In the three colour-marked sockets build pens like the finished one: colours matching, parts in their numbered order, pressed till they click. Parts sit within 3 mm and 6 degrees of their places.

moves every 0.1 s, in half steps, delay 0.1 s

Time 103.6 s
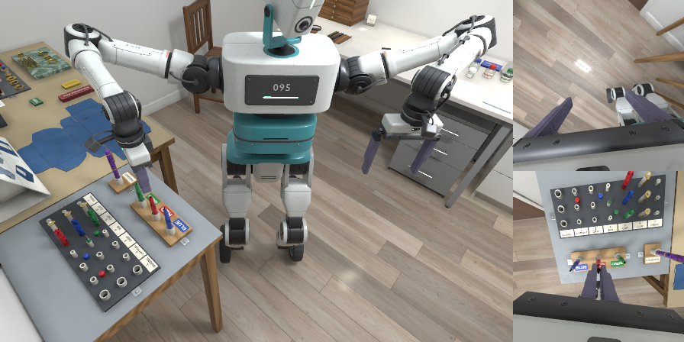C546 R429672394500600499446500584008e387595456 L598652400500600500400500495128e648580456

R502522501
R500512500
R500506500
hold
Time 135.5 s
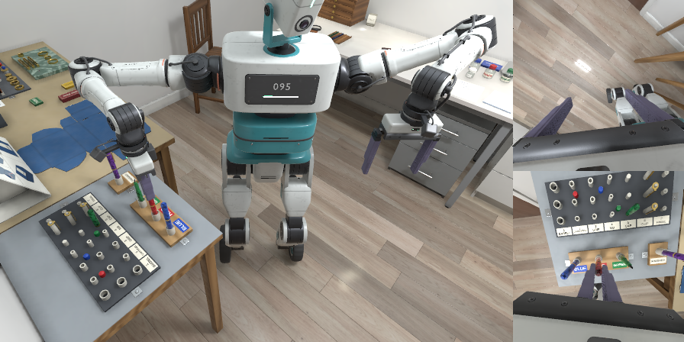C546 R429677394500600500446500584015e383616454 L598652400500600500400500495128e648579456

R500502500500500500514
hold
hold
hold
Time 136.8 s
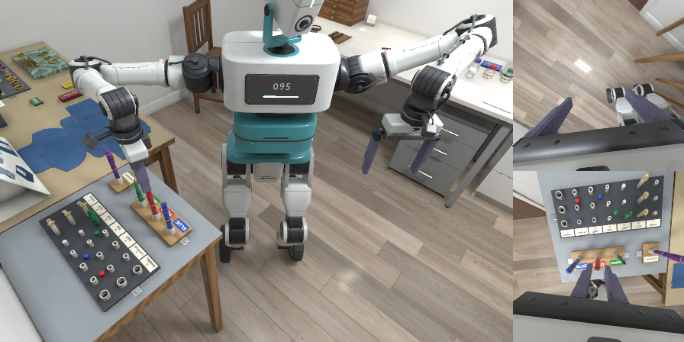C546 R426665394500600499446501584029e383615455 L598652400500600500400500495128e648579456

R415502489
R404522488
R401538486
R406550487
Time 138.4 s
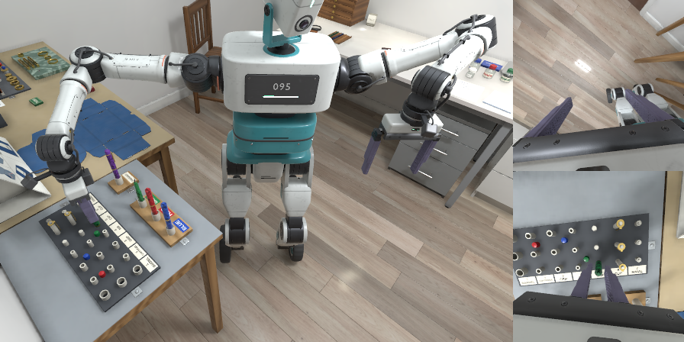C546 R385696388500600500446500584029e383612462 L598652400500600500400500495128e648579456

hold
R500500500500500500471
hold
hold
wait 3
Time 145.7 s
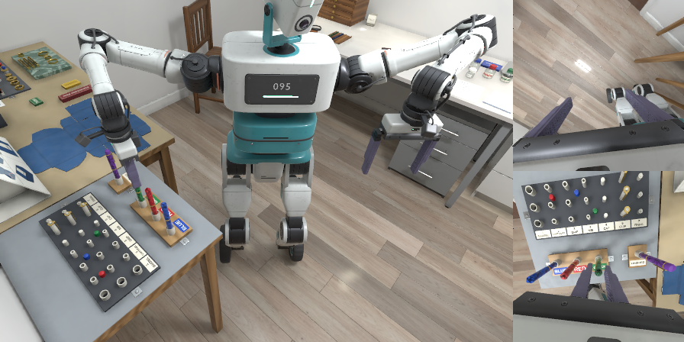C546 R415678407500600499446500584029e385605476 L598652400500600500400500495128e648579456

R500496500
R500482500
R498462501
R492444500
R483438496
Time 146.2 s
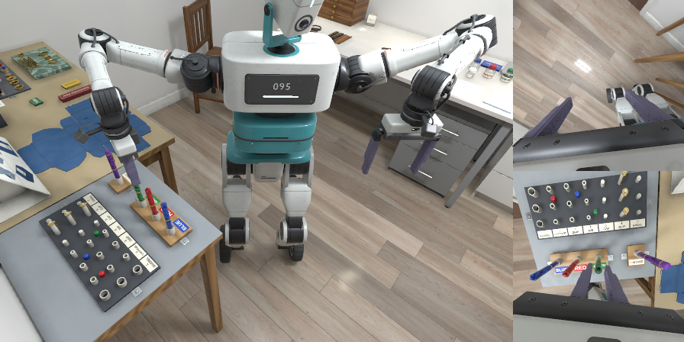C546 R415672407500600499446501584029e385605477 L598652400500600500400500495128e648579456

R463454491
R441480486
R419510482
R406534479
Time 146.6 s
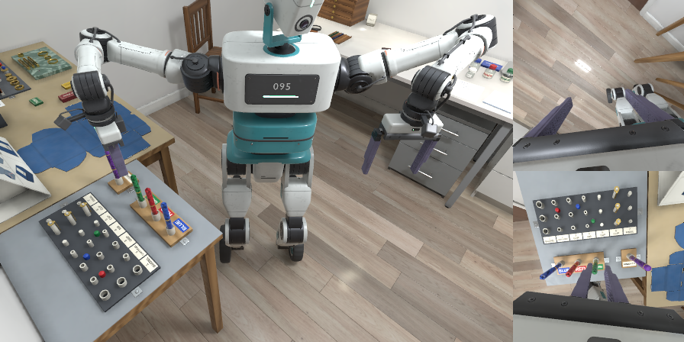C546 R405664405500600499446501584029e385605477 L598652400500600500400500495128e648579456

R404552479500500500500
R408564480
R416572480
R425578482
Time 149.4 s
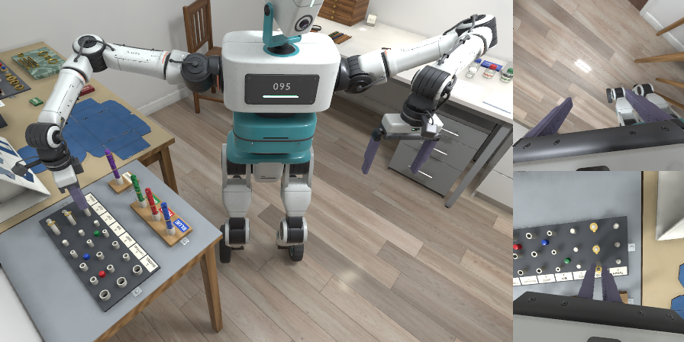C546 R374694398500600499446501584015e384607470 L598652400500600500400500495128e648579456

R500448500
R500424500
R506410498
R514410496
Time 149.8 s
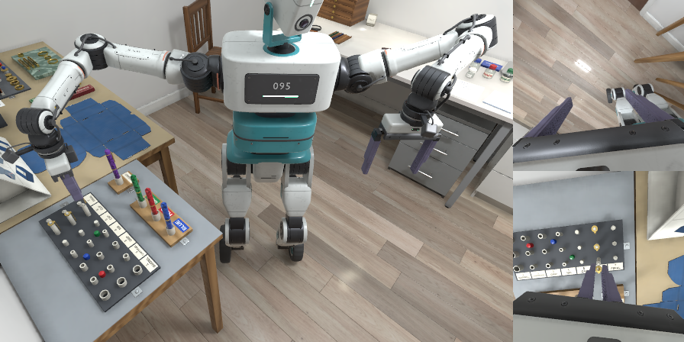C546 R375679397500600499446501584015e384607472 L598652400500600500400500495128e648579456

R535418493
R562424486
R582434481
R591446478
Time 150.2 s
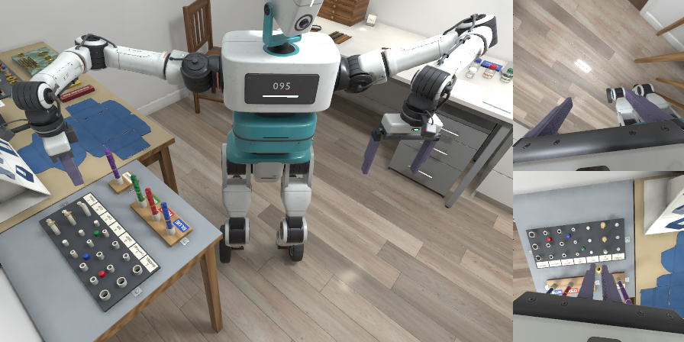C546 R384663395500600499446501584015e384607471 L598652400500600500400500495128e648579456

R597456477
R601464476
R603470475
R606476477
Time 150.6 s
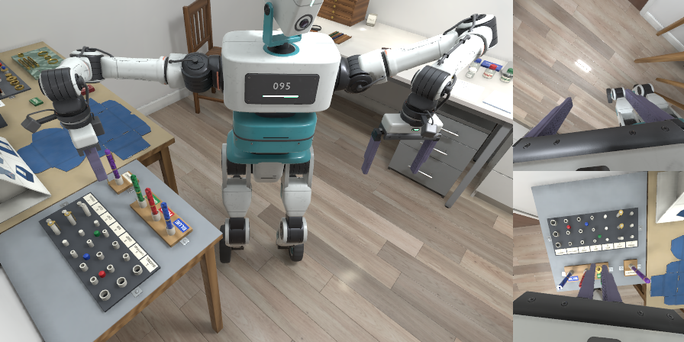C546 R409653390500600499446500584015e383614455 L598652400500600500400500495128e648579456

R607482476e514518412 Le500502500
R607490474e519500414 Le500502500
R603496475e521492420
R597508477e525492429 Le500496500
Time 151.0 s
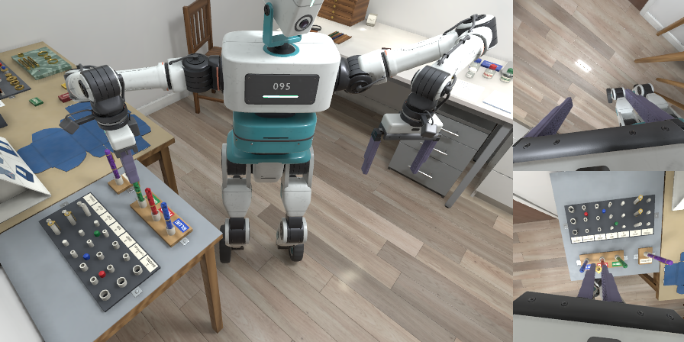C546 R432651385500600500446500584015e388616436 L598651400500600500400500495128e648579456

R574522483e521494453
R547534490e511502479
R521548494e500508500
R508558498e495512512
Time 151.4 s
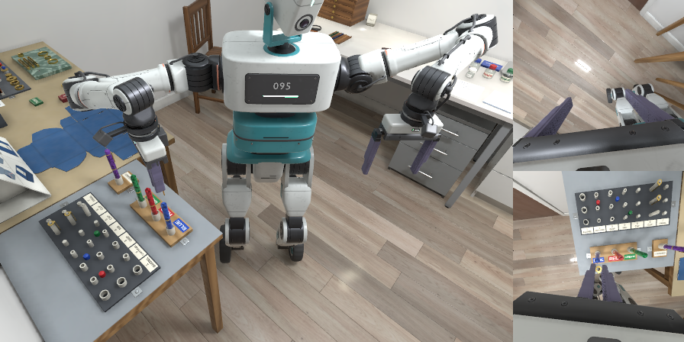C546 R443658382500600500446500584015e391616430 L598652400500600500400500495128e648579456

R500554500
R498540501
R500524500
R500514500
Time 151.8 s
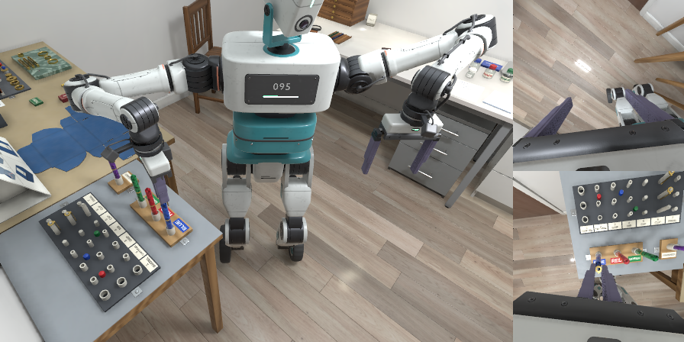C546 R444667382501600500446501584015e389618432 L598652400500600500400500495128e648579456

R500508500
hold
hold
R498504499
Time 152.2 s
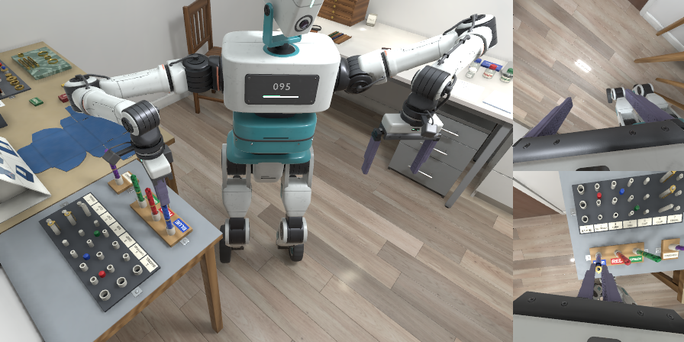C546 R444668382500600500446501584015e389618432 L598652400500600500400500495128e648579456

R497506497
R497510497
R498512499
R498512501
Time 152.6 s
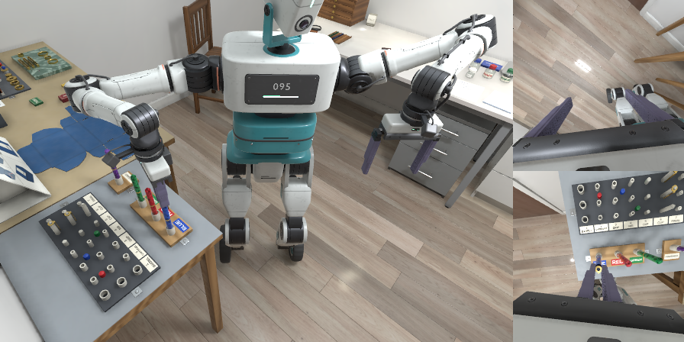C546 R443670382501600500446501584015e389619432 L598652400500600500400500495128e648579456

R500510500
hold
hold
hold
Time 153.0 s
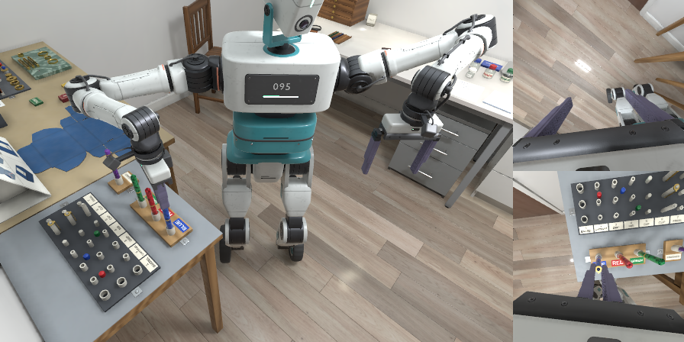C546 R443671382500600500446501584015e389619433 L598652400500600500400500495128e648579456

R500500500500500500514
hold
hold
hold
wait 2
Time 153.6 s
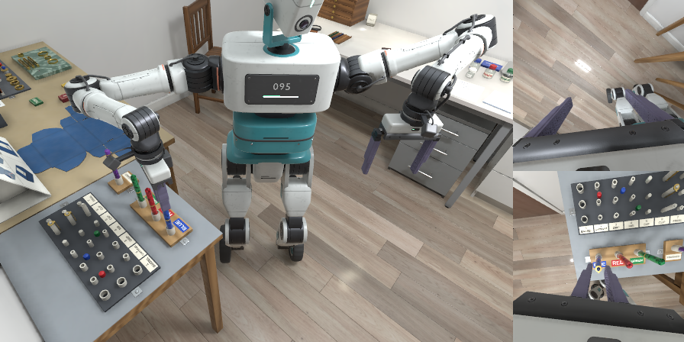C546 R443671382500600500446501584029e389619433 L598652400500600500400500495128e648579456

R498492501
R496478501
R480466501
R453458504
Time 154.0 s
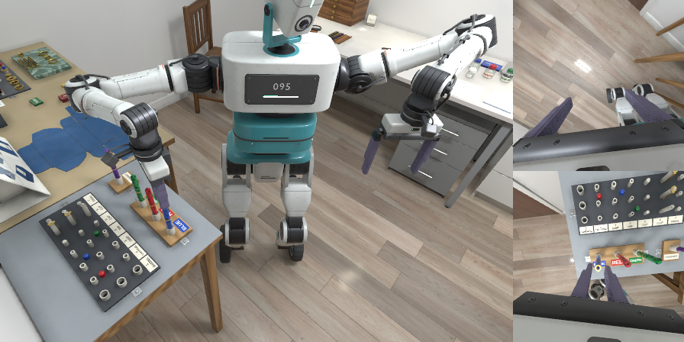C546 R441667382500600500446501584029e389618433 L598652400500600500400500495128e648579456

R428462508
R407478510
R395494511
R391506512
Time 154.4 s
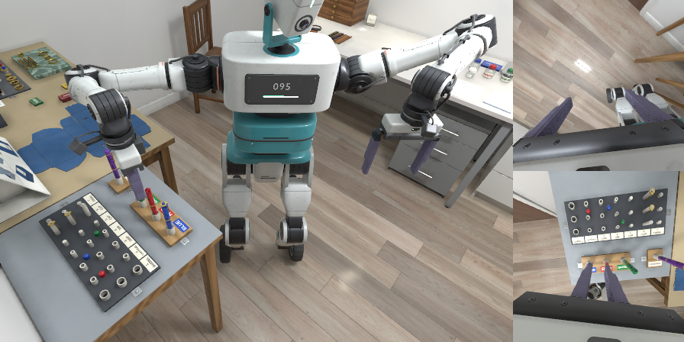C546 R422662384501600499446501584029e385616446 L598652400500600500400500495128e648579456

R391514512
R393522511
R395528511
R397534510
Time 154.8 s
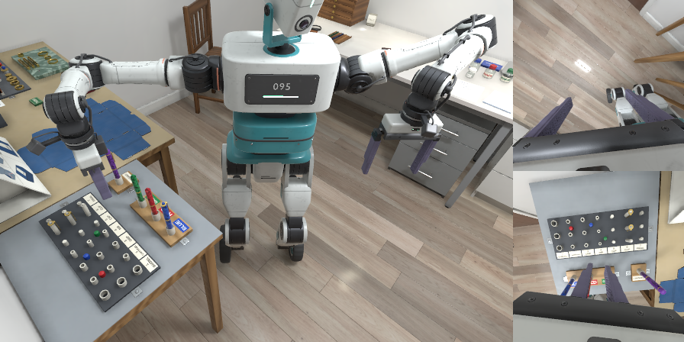C546 R399666386501600500446501584029e383615458 L598652400500600500400500495128e648579456

R399540508
R403546509
R407554510
R413564508
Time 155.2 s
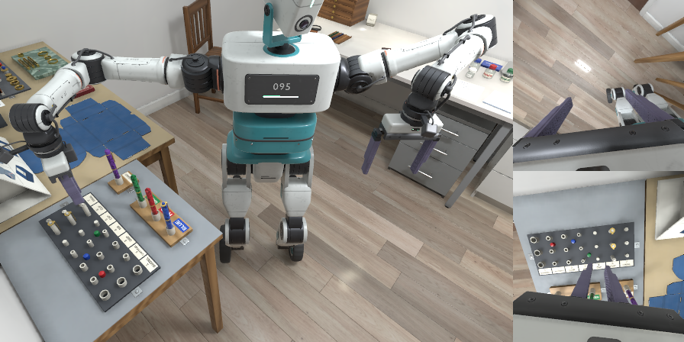C546 R377676388501600500446501584029e383614463 L598652400500600500400500495128e648579456

R431570505
R455570503
R476560502
R492542500
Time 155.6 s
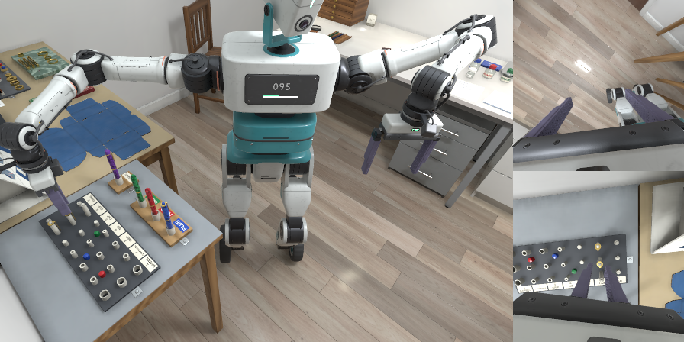C546 R366691389501600500446500584029e383615462 L598652400500600500400500495128e648579456

R499526498
R502516499
R502508499
hold
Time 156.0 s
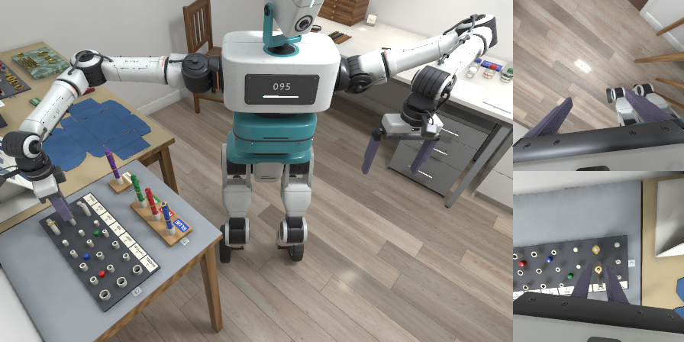C546 R366695389500600500446500584029e383615461 L598652400500600500400500495128e648579456

hold
hold
R500500500500500500471
R500498500
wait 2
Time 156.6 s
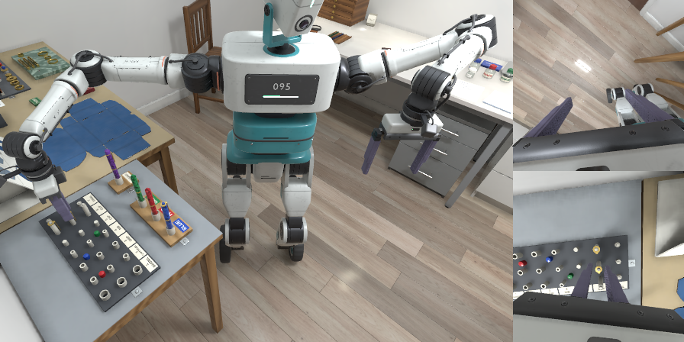C546 R366695389500600500446500584015e383615461 L598652400500600500400500495128e648579456

hold
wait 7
R500492500
R500478500
R500456500
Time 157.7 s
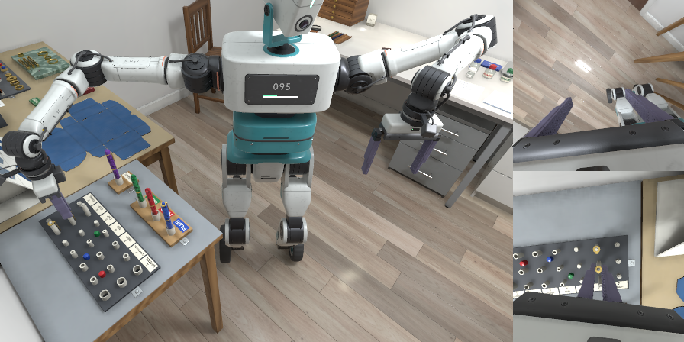C546 R366693389500600500446501584015e383615461 L598652400500600500400500495128e648579456

R500430500
R502414501
R507412502
R524418504
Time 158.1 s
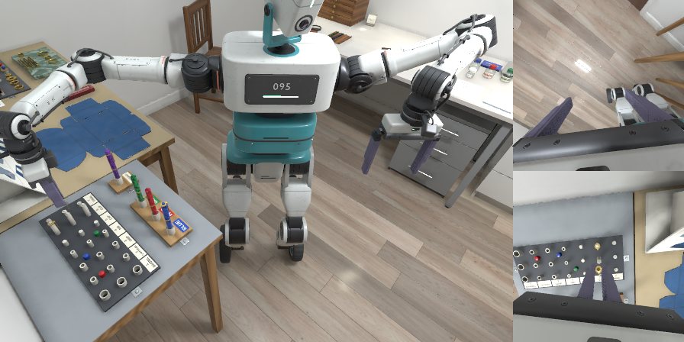C546 R367675389500600499446501584015e383614462 L598652400500600500400500495128e648579456

R551424505
R574434506e498504501
R587446508e498504499
R595458508e499504496
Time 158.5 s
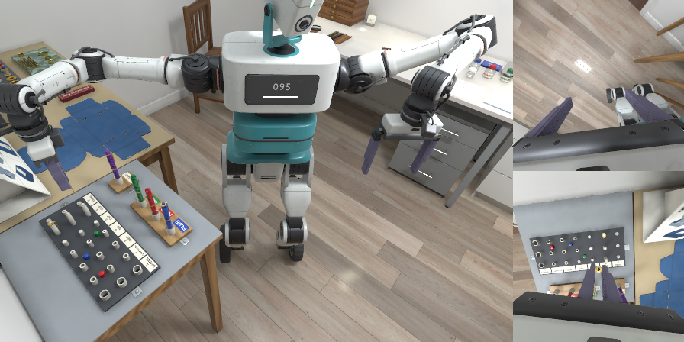C546 R381661390500600499446500584015e383614463 L598652400500600500400500495128e648579456

R601468509
R605474508
R607480507
R608486509
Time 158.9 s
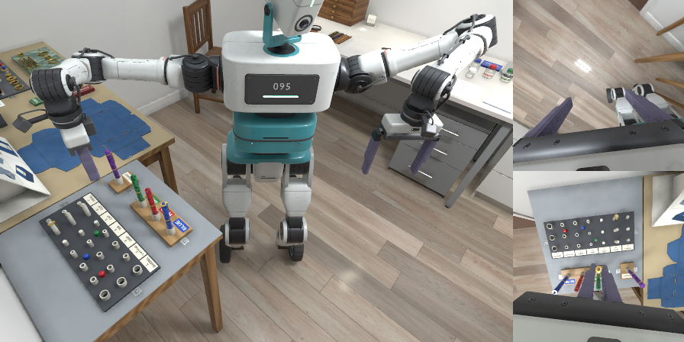C546 R403654392499600499446500584015e383614460 L598652400500600500400500495128e648579456

R608492509
R600498509
R586504507
R565514504
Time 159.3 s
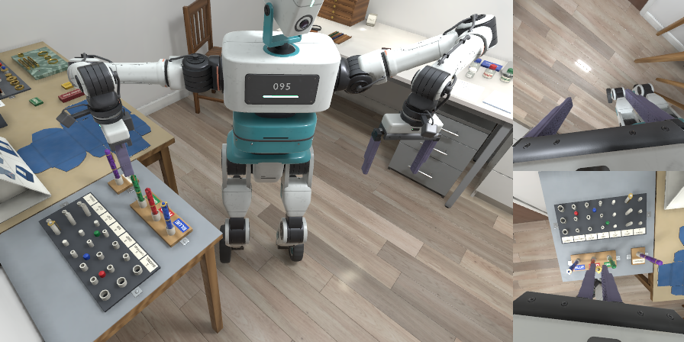C546 R424653395499600499446500584015e384615451 L598652400500600500400500495128e648579456

R538524503
R517538502
R506550500
R502550499
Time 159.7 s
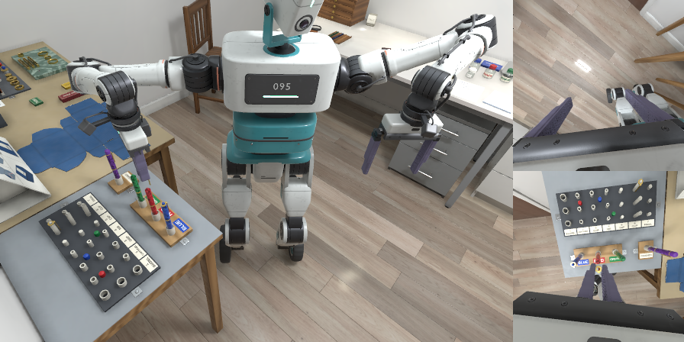C546 R429660395500600500446500584015e384615450 L598652400500600500400500495128e648579456

R500540500
R500526500
R500514500
R500508500
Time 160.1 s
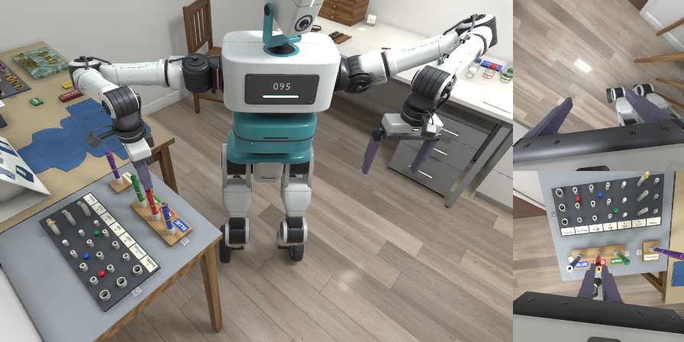C546 R429668395500600500446500584015e384616453 L598652400500600500400500495128e648579456

hold
hold
hold
R497502497
R497506495
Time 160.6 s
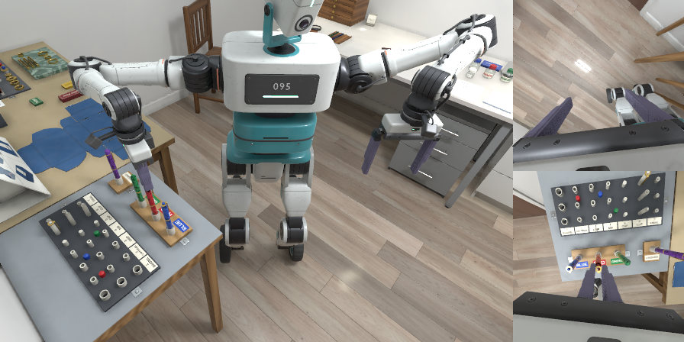C546 R429668395500600500446501584015e384616453 L598652400500600500400500495128e648579456

R497510497
R499512498
R500512500
R500510500
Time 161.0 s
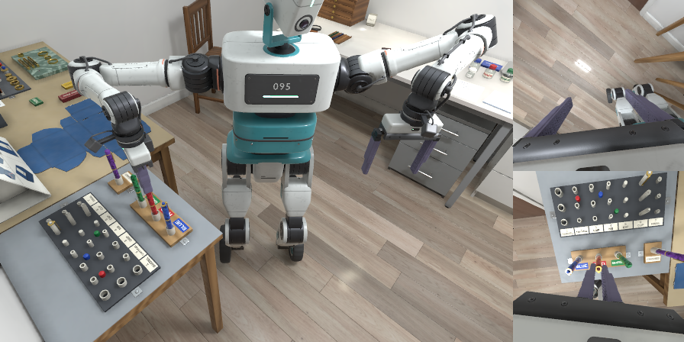C546 R429671394500600500446500584015e384616453 L598652400500600500400500495128e648579456

hold
hold
R500500500
hold
R500500500500500500514
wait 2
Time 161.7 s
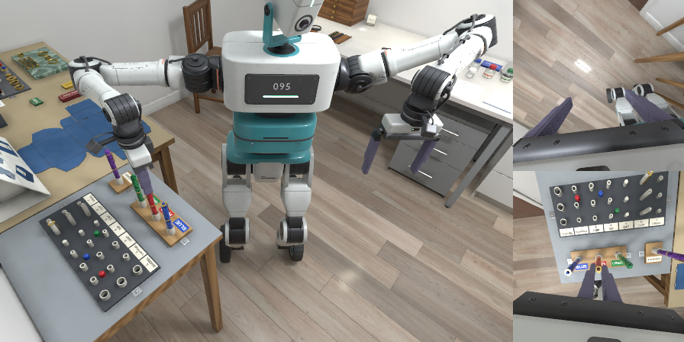C546 R429671394500600500446501584019e384616453 L598652400500600500400500495128e648579456

hold
R500498500
R498488501
R491474498
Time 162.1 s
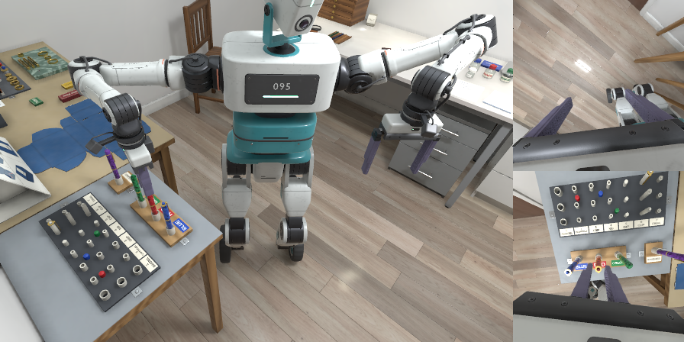C546 R429670394500600500446500584029e384616453 L598652400500600500400500495128e648579456

R474466494
R452466492
R428478486
R409492482
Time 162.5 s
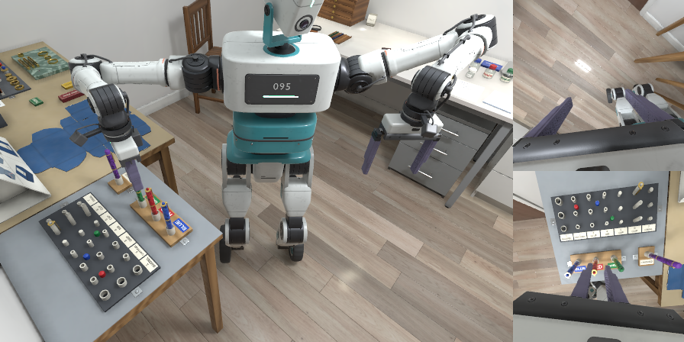C546 R419664392501600500446501584029e383615456 L598652400500600500400500495128e648579456

R400508480
R400518480
R402526480
R402532480
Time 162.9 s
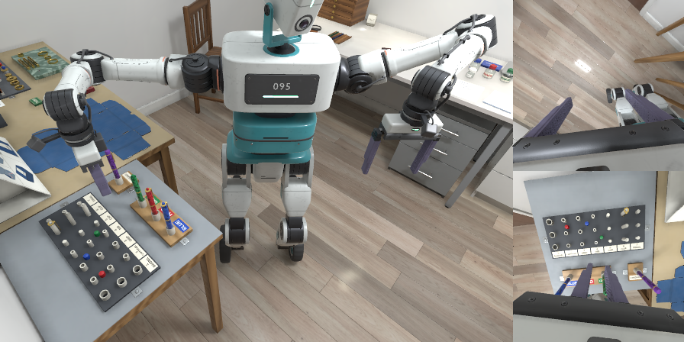C546 R397667388501600500446501584029e383614460 L598652400500600500400500495128e648579456

R404538481
R404540481
R406544481
R411550482
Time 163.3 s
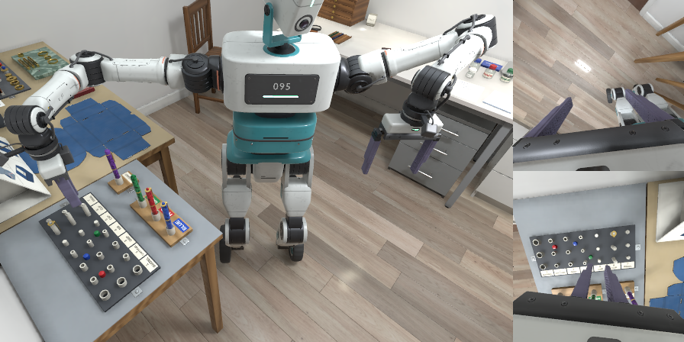C546 R376675384501600500446501584029e383615458 L598652400500600500400500495128e648579456

R417556482
R423558483
R441558486
R463554491
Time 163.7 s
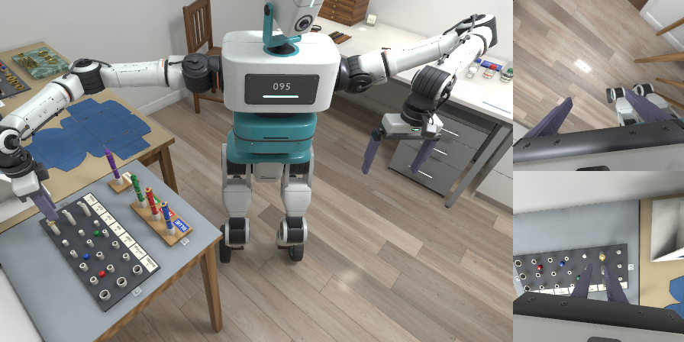C546 R360687381501600500446501584029e384618452 L598652400500600500400500495128e648579456

R484542494
R495530497
R499518498
R501510498
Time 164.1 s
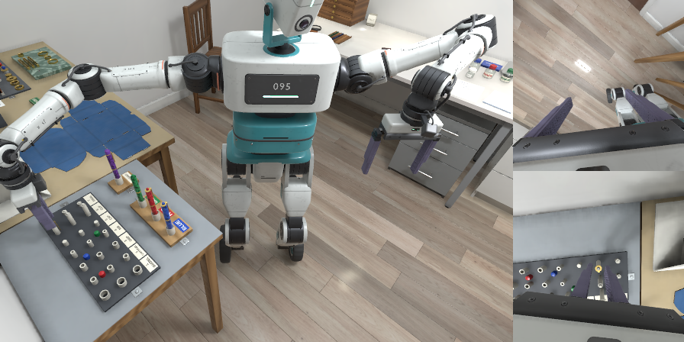C546 R358694380501600500446501584029e384620450 L598652400500600500400500495128e648579456

R502504499
hold
R500500500
hold
R500500500500500500471
hold
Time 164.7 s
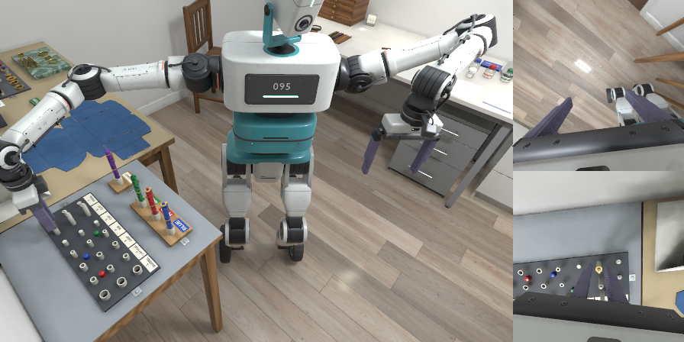C546 R358695380500600500446501584029e384620450 L598652400500600500400500495128e648579456

hold
hold
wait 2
R500498500
R500486500
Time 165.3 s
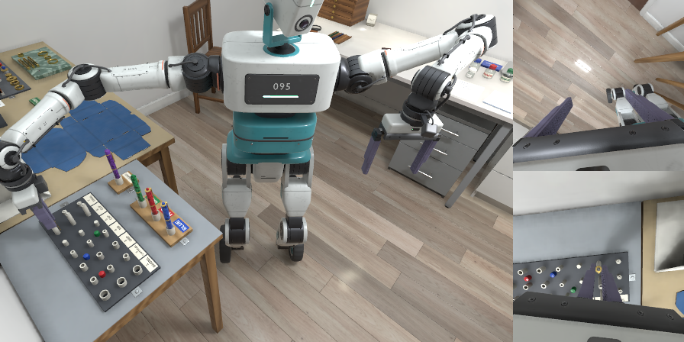C546 R358695380500600500446500584015e384619450 L598652400500600500400500495128e648579456

R500468500
R500442500
R500420500
R505412503
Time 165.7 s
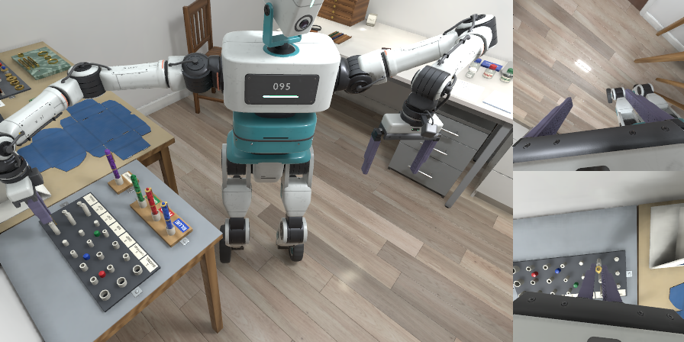C546 R358683380500600499446501584015e384618451 L598652400500600500400500495128e648579456

R514414507
R534420518
R557428527
R575440534
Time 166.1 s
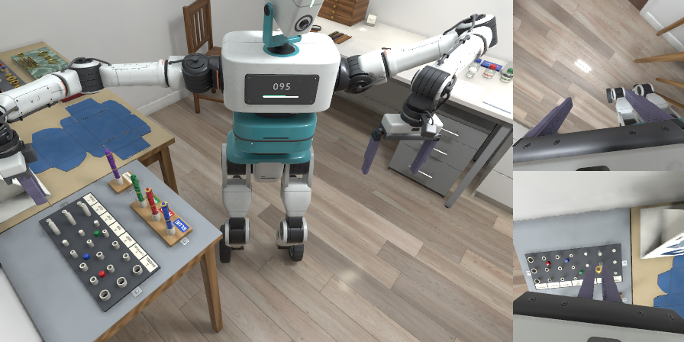C546 R365665383500600499446500584015e383615455 L598652400500600500400500495128e648579456

R585452540
R592462544
R595470546
R596478543
